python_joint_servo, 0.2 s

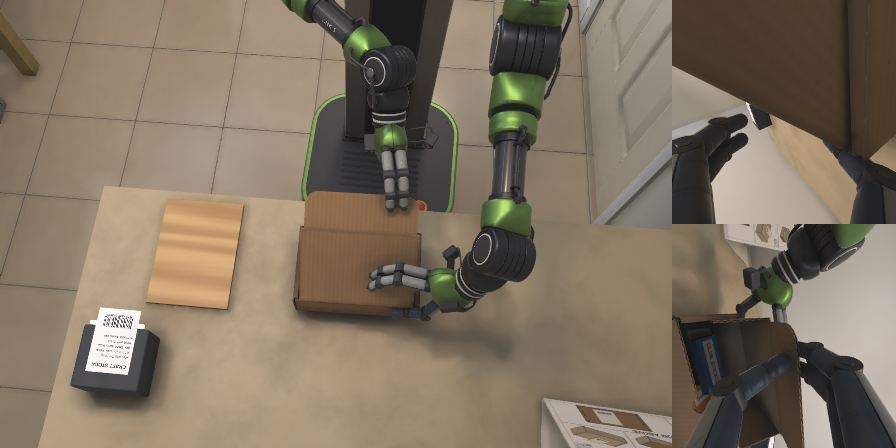R joints -47 -12 106 -30 -58 44, 501 41 189, 98 18 -7, 7 1 100, 0, tips 0 -1 141, 12 13 147, -12 11 147. L joints -1 23 63 23 -70 -100, 644 46 108, 10 -88 -47, 30 48 -83, 81, tips 0 51 145, 12 -47 146, -12 -47 146. Torso joints 781. Base. Camera 947 14 1193, -37 -7 -93, -13 99 -2
right.servo_j([-0.821, -0.210, 1.851, -0.528, -1.014, 0.770])
right.gripper.move(0.000)
right.move_thumb(0.000, -0.001, 0.141)
right.move_index(0.012, 0.013, 0.147)
right.move_middle(-0.012, 0.011, 0.147)
left.servo_j([-0.023, 0.403, 1.096, 0.393, -1.225, -1.753])
left.gripper.move(0.081)
left.move_thumb(0.000, 0.051, 0.145)
left.move_index(0.012, -0.047, 0.146)
left.move_middle(-0.012, -0.047, 0.146)
torso.move(0.781)
base.move(0.000, 0.000, 0.000)

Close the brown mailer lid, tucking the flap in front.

right.servo_j([-0.821, -0.197, 1.641, -0.806, -0.739, 1.040])
right.move_thumb(0.000, 0.010, 0.135)
right.move_index(0.012, -0.010, 0.136)
right.move_middle(-0.012, -0.014, 0.134)
left.servo_j([-0.024, 0.403, 1.091, 0.392, -1.229, -1.745])
left.gripper.move(0.079)
left.move_thumb(0.000, 0.049, 0.145)
left.move_index(0.012, -0.047, 0.147)
